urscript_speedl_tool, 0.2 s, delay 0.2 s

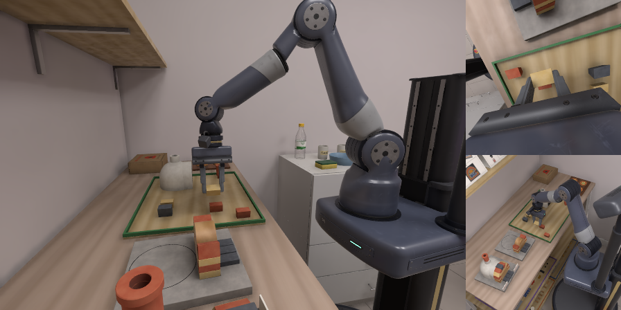R -61 236 611, 2 99 -15, -98 -1 -19, 39. Base. Camera 335, 0 22 98, 100 1 0

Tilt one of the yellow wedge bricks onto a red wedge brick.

speedl(in_tool([0.221, 0.035, -0.040, 0.00, -0.57, -0.05]), a=5)
rq_move(177)
set_base([0.000, 0.000, 0.00])
